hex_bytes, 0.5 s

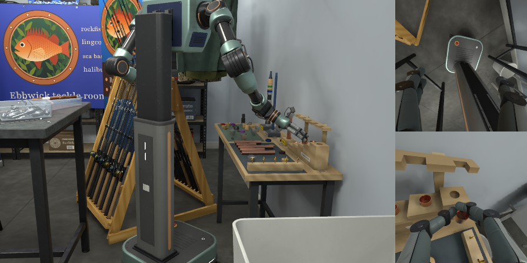R 486 359 1485, 78 51 -35, -23 -28 -93, 8, tips 0 -16 144, 12 -2 142, -12 20 147. L -192 381 1949, 9 97 -20, 85 -19 -50, 126, tips 0 75 145, 12 -74 147, -12 -74 147. Base. Camera 496, 0 22 97, 100 -1 0

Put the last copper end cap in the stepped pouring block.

9E57B2A488598147CAFFF800800800800800800800800800803804800800800800000800800800800800800800800800800800800
